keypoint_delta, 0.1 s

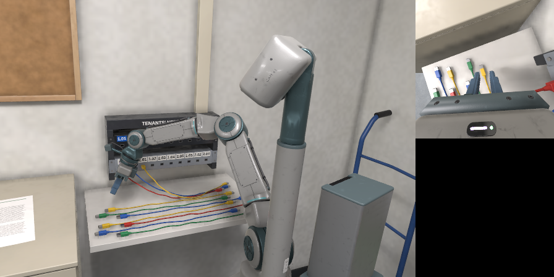R -329 569 1125, -42 90 -5, -12 0 99, 22. Base. Camera 660, 2 30 96, 100 -5 0

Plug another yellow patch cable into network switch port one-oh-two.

R498524507511500483496500480 B500500500
